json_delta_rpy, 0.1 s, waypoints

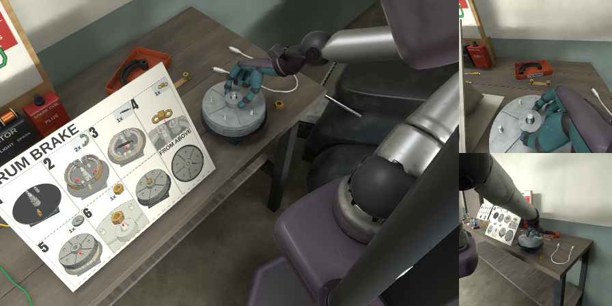R 479 74 103, -12 59 -80, 98 20 0, 24, tips 20 19 125, 19 72 126, 7 45 63, -10 43 56, -22 42 51. Base. Camera -120 406 843, 50 -26 -82, -47 -89 0

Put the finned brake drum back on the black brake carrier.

{"arm": {"position": {"x": -0.1, "y": -0.1, "z": -1.2}, "rotation": {"roll": 0.0, "pitch": -0.1, "yaw": -0.1}, "grip": 0.09, "thumb": {"thumb_x": 2.1, "thumb_y": 32.0, "thumb_z": -10.0}, "index": {"index_x": 0.7, "index_y": -31.2, "index_z": -11.3}, "middle": {"middle_x": 0.0, "middle_y": -0.4, "middle_z": 0.0}, "ring": {"ring_x": -0.3, "ring_y": -0.6, "ring_z": 0.1}, "little": {"little_x": 0.4, "little_y": 0.0, "little_z": -0.1}}, "base": {"forward": 0.0, "left": 0.1, "turn_left": 0.0}}
